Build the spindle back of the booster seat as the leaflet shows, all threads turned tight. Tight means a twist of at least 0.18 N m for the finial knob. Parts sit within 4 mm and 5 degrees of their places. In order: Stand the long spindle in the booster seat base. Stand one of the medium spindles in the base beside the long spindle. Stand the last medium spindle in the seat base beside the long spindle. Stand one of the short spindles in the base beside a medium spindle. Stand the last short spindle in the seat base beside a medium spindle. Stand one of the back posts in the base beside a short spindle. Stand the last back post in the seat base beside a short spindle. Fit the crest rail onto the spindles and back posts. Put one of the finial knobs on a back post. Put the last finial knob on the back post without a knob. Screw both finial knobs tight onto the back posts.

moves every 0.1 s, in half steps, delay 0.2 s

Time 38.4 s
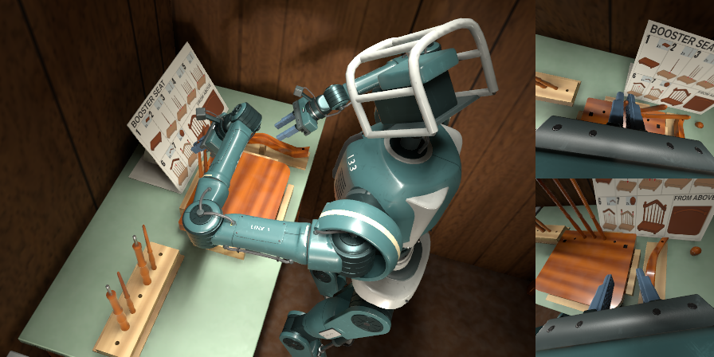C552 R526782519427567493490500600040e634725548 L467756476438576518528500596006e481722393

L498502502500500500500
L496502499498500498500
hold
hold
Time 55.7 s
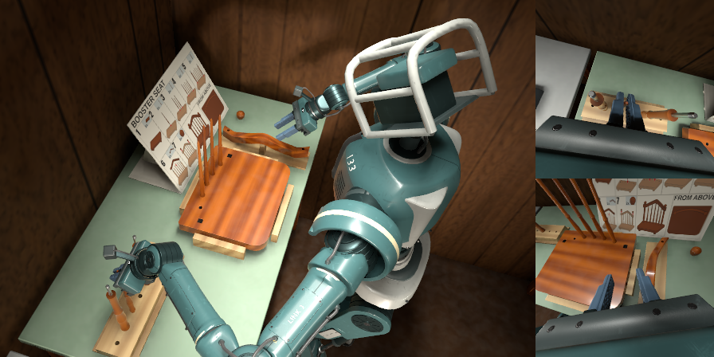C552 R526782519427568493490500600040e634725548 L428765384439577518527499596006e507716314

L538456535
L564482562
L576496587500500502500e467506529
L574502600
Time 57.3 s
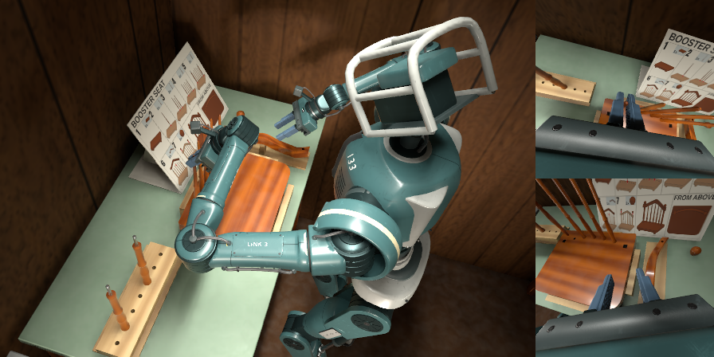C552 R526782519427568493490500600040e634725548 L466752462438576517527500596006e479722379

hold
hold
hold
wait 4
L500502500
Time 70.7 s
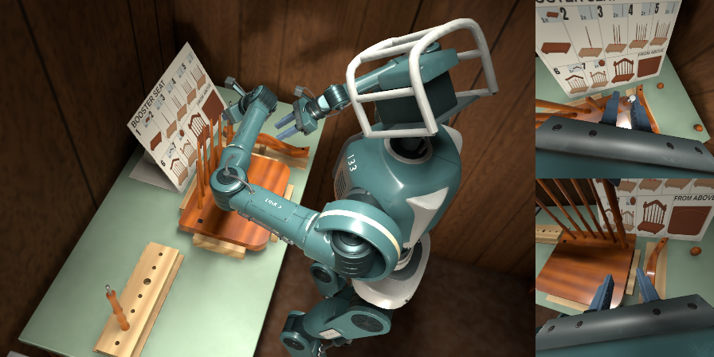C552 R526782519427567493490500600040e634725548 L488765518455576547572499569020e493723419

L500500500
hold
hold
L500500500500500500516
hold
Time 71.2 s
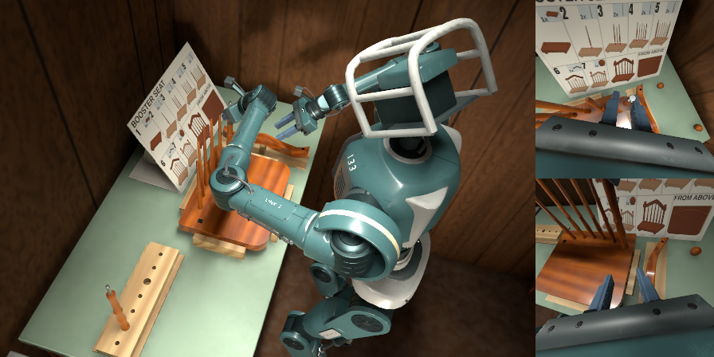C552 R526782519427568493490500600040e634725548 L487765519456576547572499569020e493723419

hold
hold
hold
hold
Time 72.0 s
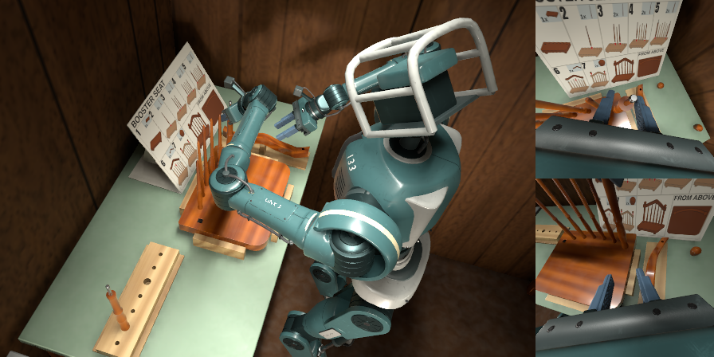C552 R526782519427568493490500600040e634725548 L487765519456576547572499569036e493723419

L515444484500500500504
L526434466500498500500
L532440445500496500500
L520454412500494498500
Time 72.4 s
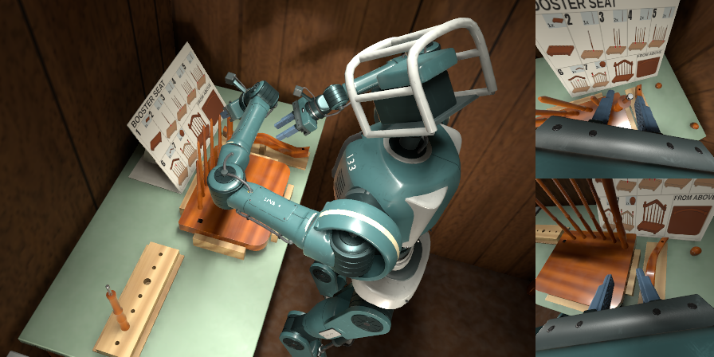C552 R526782519427568493490500600040e634725548 L489758517456576547572499569040e492720418

L500468386500492500500
L472478373498490500500
L449486373498488500500
L436492377498488500500
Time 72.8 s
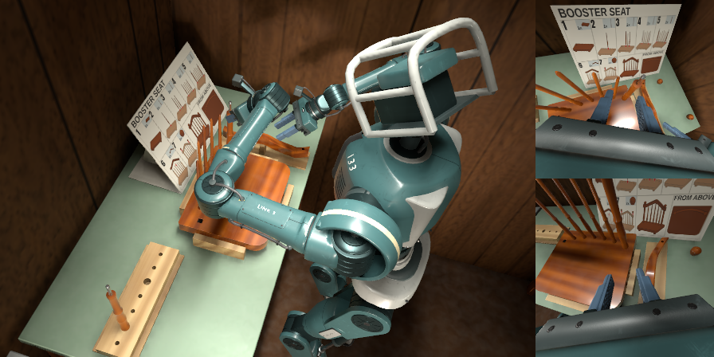C552 R526782519427567493490500599040e634725548 L493748499454576546569499572040e485716406

L430496378498486500500
L427496382500486500500e492498373
L425496381500484500500e502492372
L425496381498484498500
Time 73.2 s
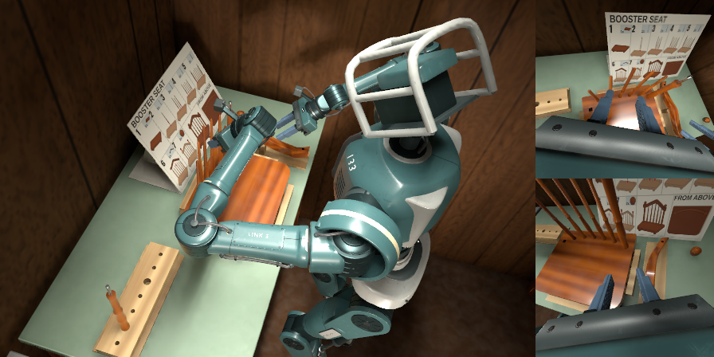C552 R526782519427568493490500599040e634725548 L480745472450576541563499578040e479716381

L427494382498484500500
L431492382500484500500
L433494383500484500500
L434494381498484500500
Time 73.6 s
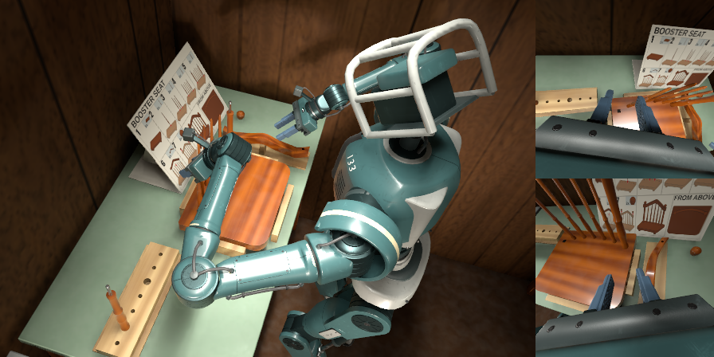C552 R526782519427568493490500600040e634725548 L464744446446577535553499585040e481715353

L434494379498484500500e555484406
L438496379500484500500
L440498378500484500500
L440506378498486500500
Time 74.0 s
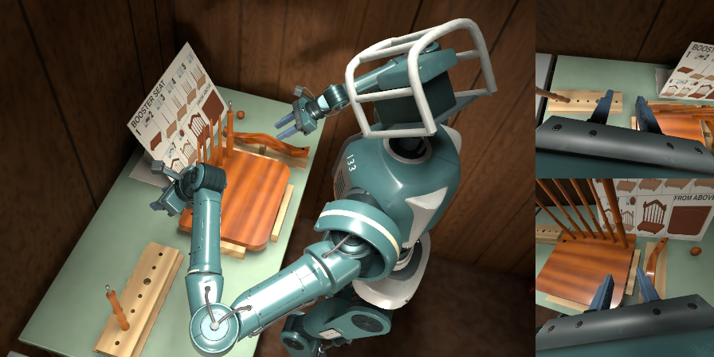C552 R526782519427568493490500599040e634725548 L449742420443577528543499590040e492713331

L440512380498488500500
L441524384500488500500
L444534393500490500500
L456536417500494500500
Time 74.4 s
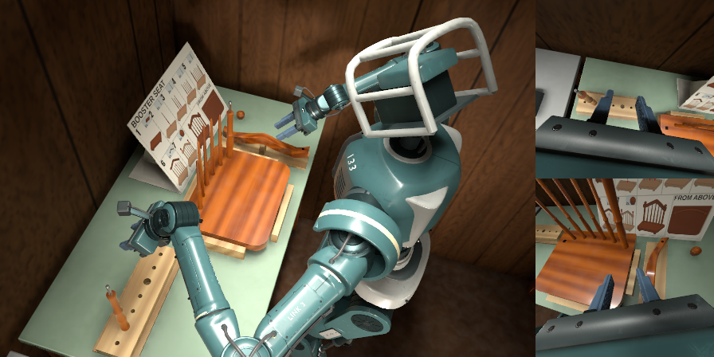C552 R526782519427568493490500599040e634725548 L436744393440577522533499594040e506711316

L467532443500494500500
L483520471
hold
L500500500
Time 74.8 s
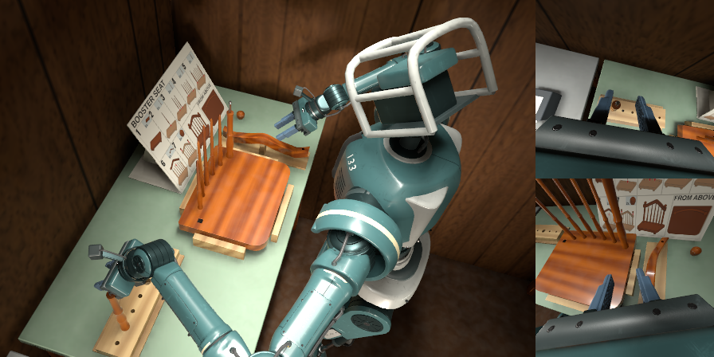C552 R526782519427568493490500600040e634725548 L426751374439577519528499596040e513711310

hold
hold
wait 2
L500526502500502502500
L497554504
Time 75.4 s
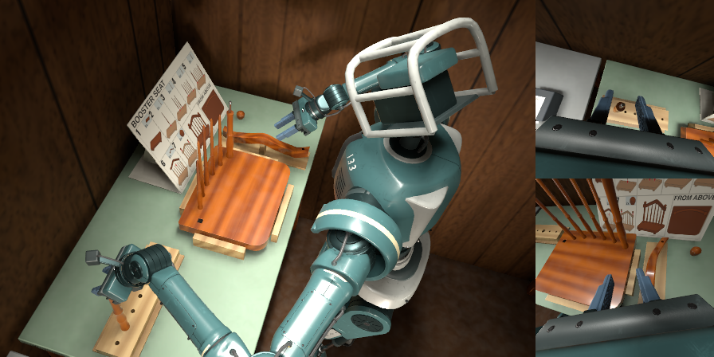C552 R526782519427568493490500600040e634725548 L425752373439577518527499596040e513711310

L498568502
L498566502
L500562500
L500552500
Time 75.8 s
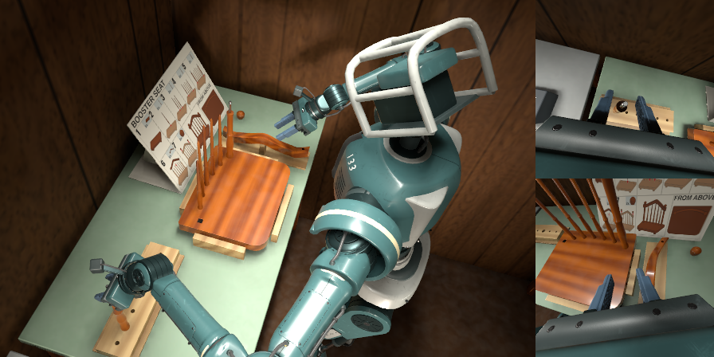C552 R526782519427568493490500600040e634725548 L425763373439577518528499596040e512712310

L502530500
hold
hold
L500500500500500500460
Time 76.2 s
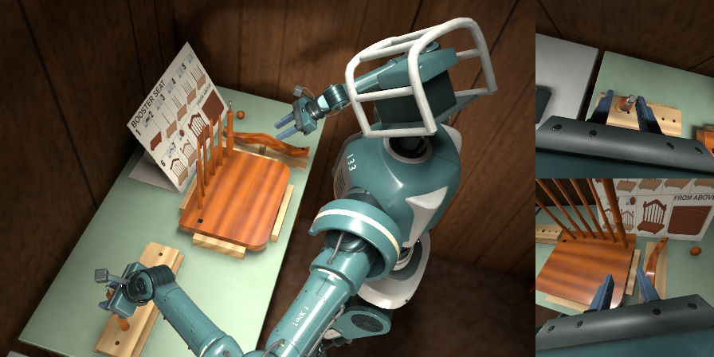C552 R526782519427568493490500600040e634725548 L425772373439577519528499596040e511714311

hold
hold
hold
hold
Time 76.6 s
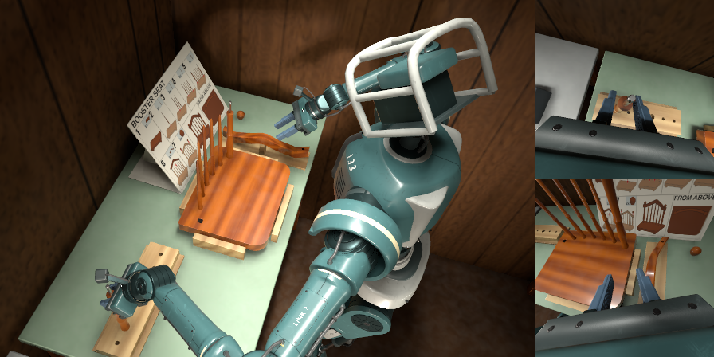C552 R526782519427568493490500600040e634725548 L425772373439577519528499596026e511714311

hold
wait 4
L500468500
L500438500
L503428505
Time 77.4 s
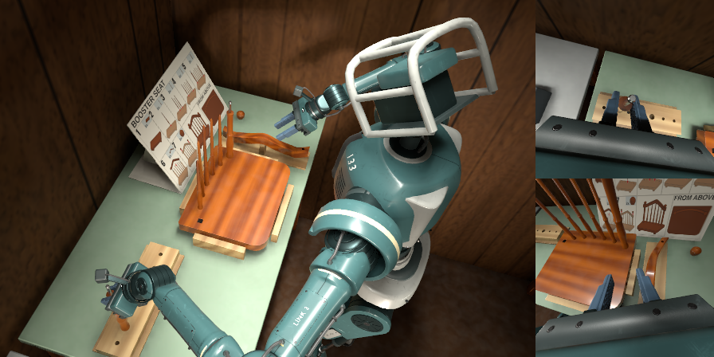C552 R526782519427568493490500600040e634725548 L425772373439577518528499596020e511714311

L509436516
L525458545
L539478578
L551490600e456506533
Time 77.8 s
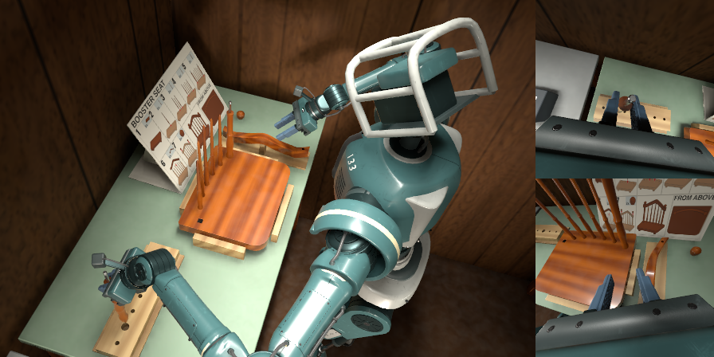C552 R526782519427568493490500600040e634725548 L426757376439577518528499596020e512712311

L558496610
L561494612
L565496613500500500500
L565494613
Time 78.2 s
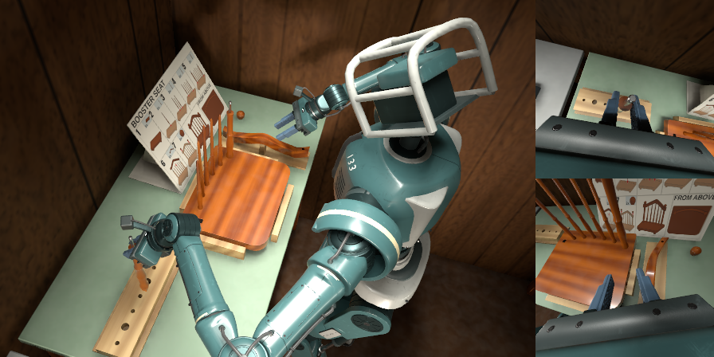C552 R526782519427568493490500600040e634725548 L438755398438577518528499596020e504713317

L564492611
L563492615e438512611
L559498612e447508619
L557504612
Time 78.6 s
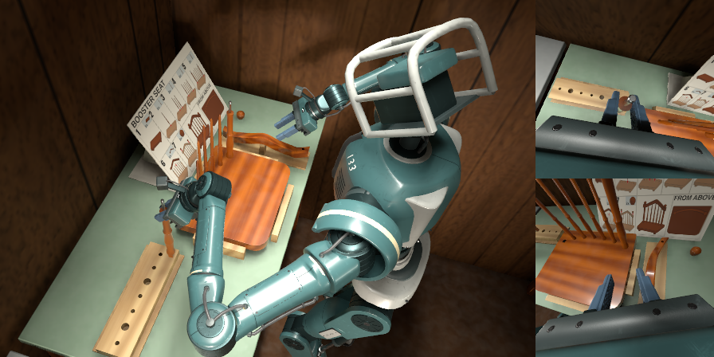C552 R526782519427568493490500600040e634725548 L453753423438576518528500596020e490718335

L553512603
L542516585
L528518560
L513512529
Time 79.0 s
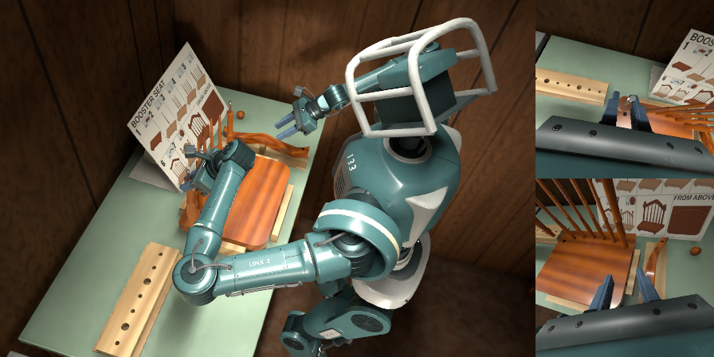C552 R526782519427568493490500600040e634725548 L465755446438576518528500596020e480721361

L505504509
hold
hold
hold
hold
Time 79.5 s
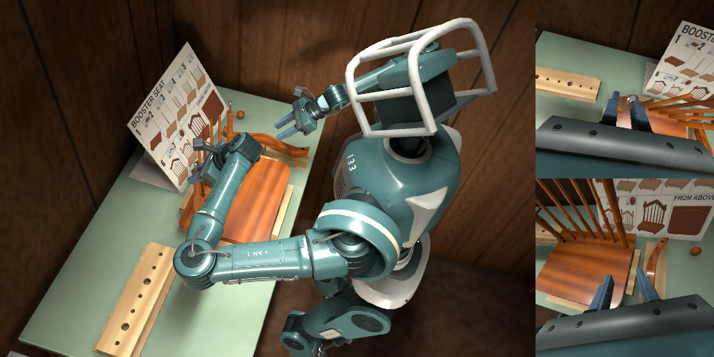C552 R526782519427568493490500600040e634725548 L467757452438576518528500596020e479723370

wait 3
L502502500
L504506503
L504510503
L502510502
L500510500
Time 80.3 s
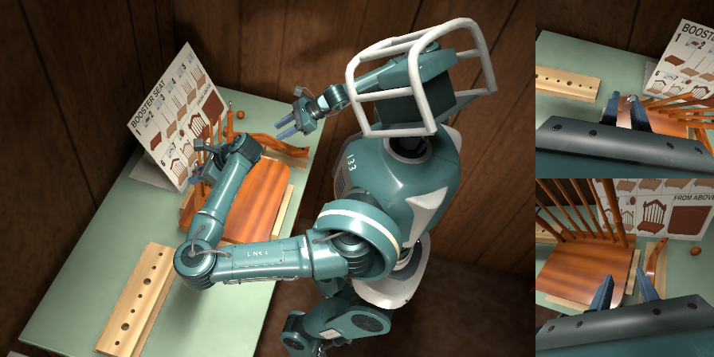C552 R526782519427568493490500600040e634725548 L468758452438576518528500596020e479723370

L500510500
L500510500
L500510500
L500512500
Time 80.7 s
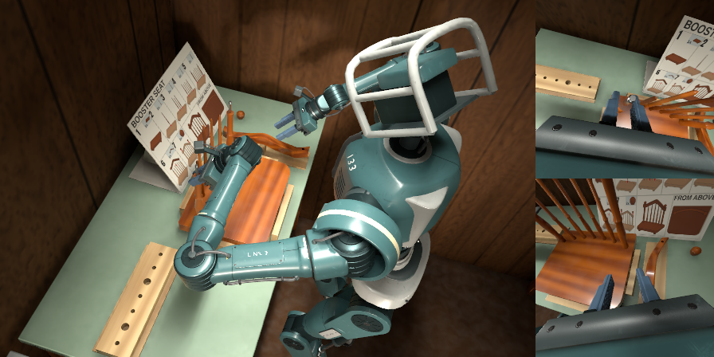C552 R526782519427568493490500600040e634725548 L468760453438576519528499596020e480725370

L500512500
L500510500
L500510498
L500510498
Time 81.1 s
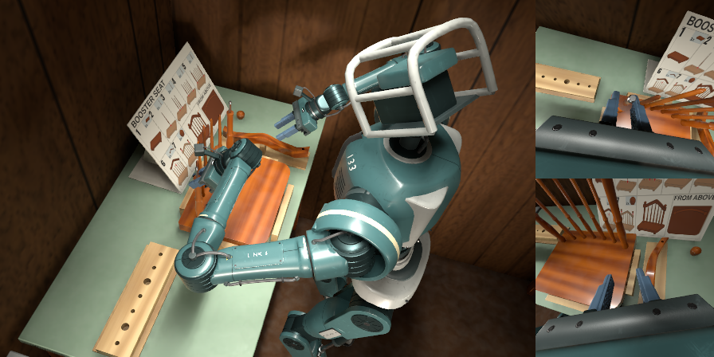C552 R526782519427568493490500600040e634725548 L468763453438576518528499596020e480726370

L500510500498500500500
L500512500
L500512500
L500516498
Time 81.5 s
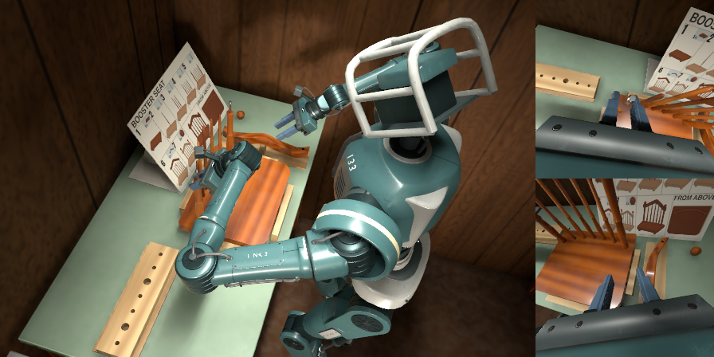C552 R526782519427568493490500600040e634725548 L468765453438576518528499596020e480727370

L500500500
hold
hold
hold
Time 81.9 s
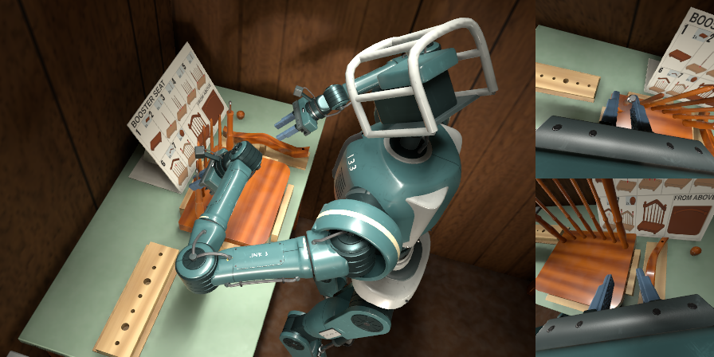C552 R526782519427568493490500600040e634725548 L468765453438576518528500596020e480727370

hold
hold
L500500498500500500516
hold
hold
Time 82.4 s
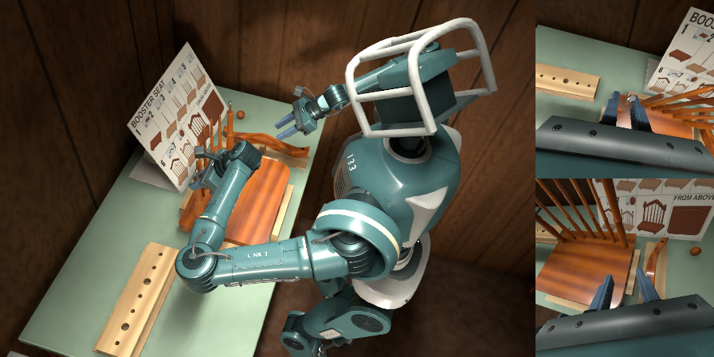C552 R526782519427568493490500600040e634725548 L468765453438576518528500596020e480727370

hold
hold
hold
R481510515498506486508 L509470497
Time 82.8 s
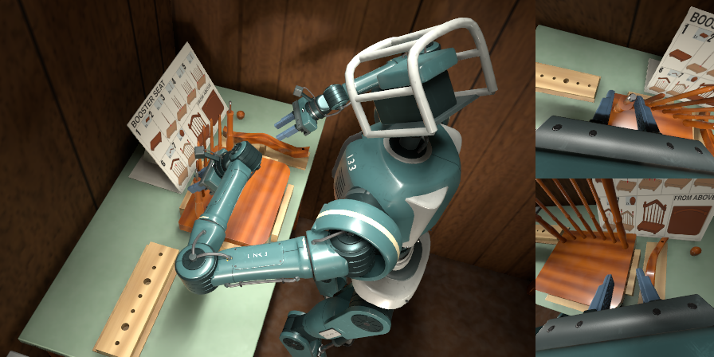C552 R526782519427568493490500600040e634725548 L468765452438576518528500596036e480727370

R465522528495510471500 L519442495500500500510
R458526531491514458500 L534442490e491454505
R460526533491518450500 L544458479e492442501
R462526532493520446500 L535474462e496446479
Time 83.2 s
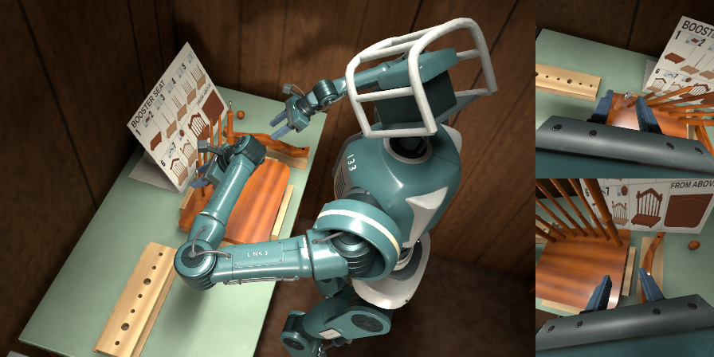C552 R521785524437578495496503600048e629732548 L471757452438576518528499596044e480724371

R466524533496522444500 L514486446
R464522532500524445500 L478478427500502498500
R462522534501524447500 L449468412
R464518530503520458500 L435468397
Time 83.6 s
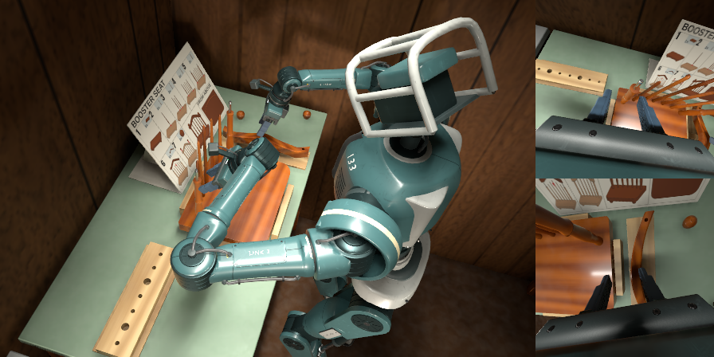C552 R513791531472596497514508599048e605745546 L476751442438576519528500596046e479714365

R471514525503512470500 L431472394
R485508518503506484500 L429476396
L430480404500502500500
L443484423
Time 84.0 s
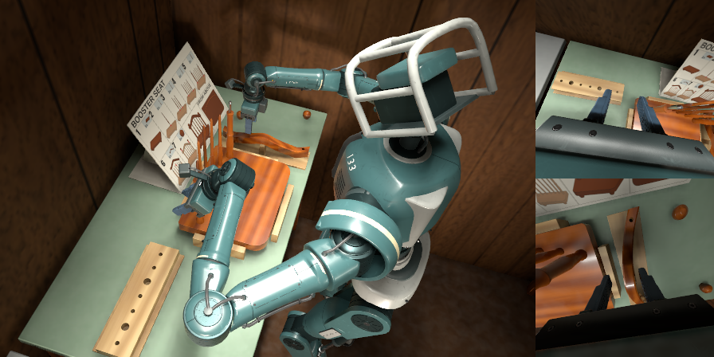C552 R506794536501600499527501596048e581746541 L461744420439577519529499596046e488711338

R500502500 L459490444
L477496470
hold
hold
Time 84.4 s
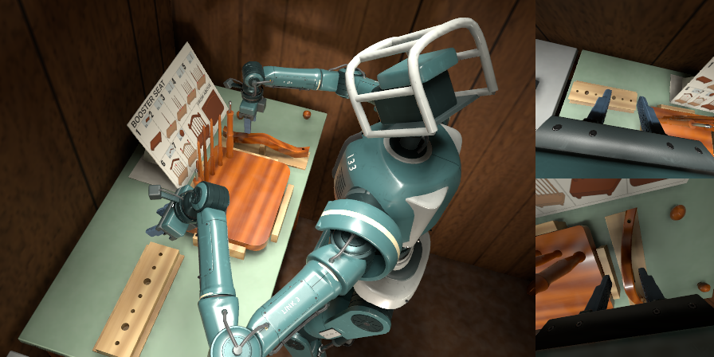C552 R505794537501600500528500596048e579746541 L450741404439577520530499595046e500710321

hold
hold
R515518495500502500496
R532536491
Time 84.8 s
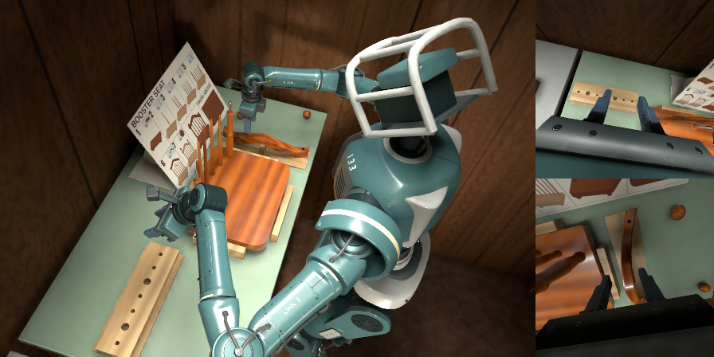C552 R505794537501600500527500596048e579746540 L450741404439577520530499595046e500710320

R538544490
R538546490
R534542490
R530534491
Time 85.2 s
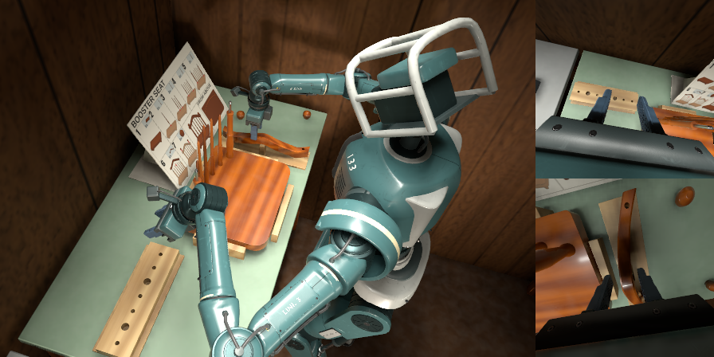C552 R512802535501600500528500596044e585748541 L450741404439577520530499595046e500710320

R517518495
R506506499
hold
R500500500500500500460
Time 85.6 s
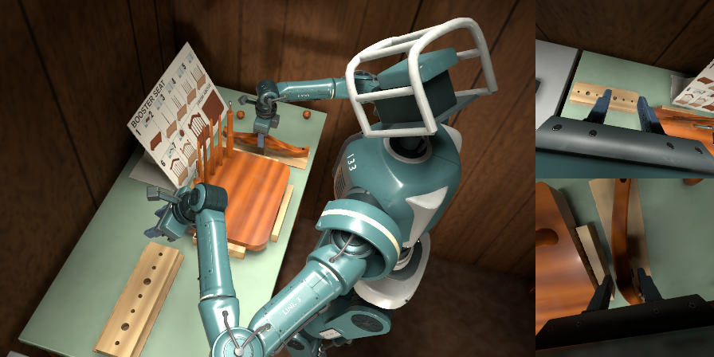C552 R517808533501600500528500596044e591751541 L450741404439577520530499595046e500710320

R500500500500500500460
R500500500500500500460
hold
hold
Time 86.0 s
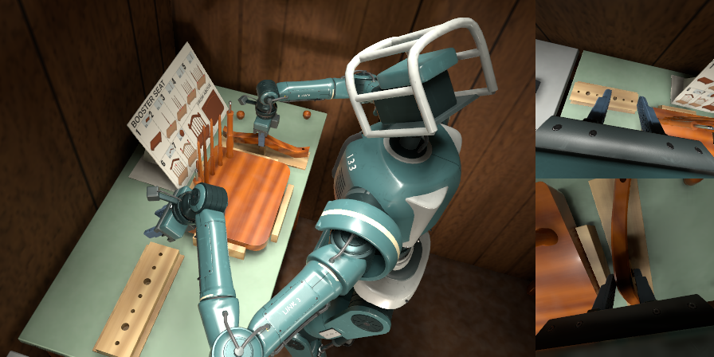C552 R517808533501600500528500596028e591751541 L450741404439577520530499595046e500710320

hold
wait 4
R500470500
R498434498500502500500
R494402489500516500500
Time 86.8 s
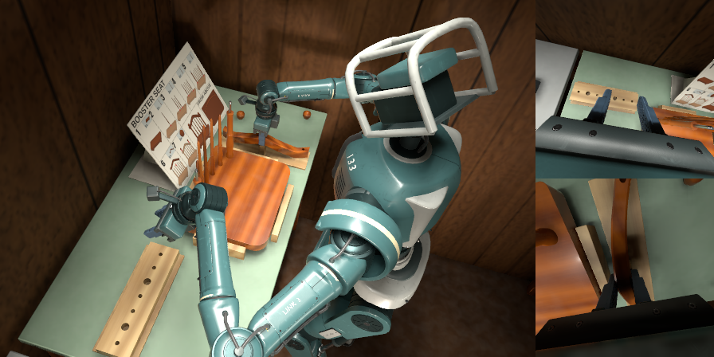C552 R517808533501600500528500596024e591751541 L450741404439577520530499595046e500710320

R490384476500532500500
R484376463500544500500e463454514
R477378455500552500500e454428520
R471380454500560500500e446414517
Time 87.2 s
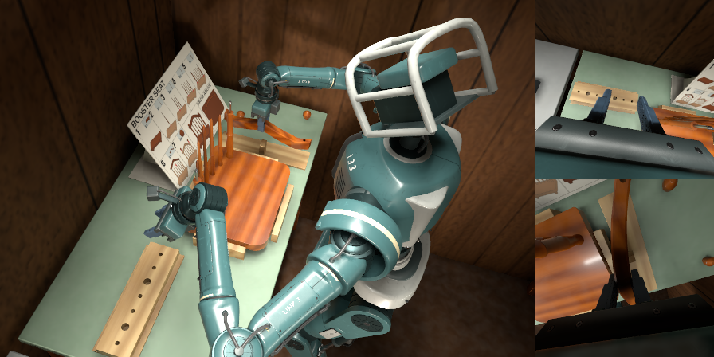C552 R515785530500600500544500590024e588746544 L450741404439577520530499595046e500710320

R468384454498564500500e444408508
R460384452498566500500e441400500
R452386451500570500500e433392486
R442394447500570500500e433388474 Le498498500
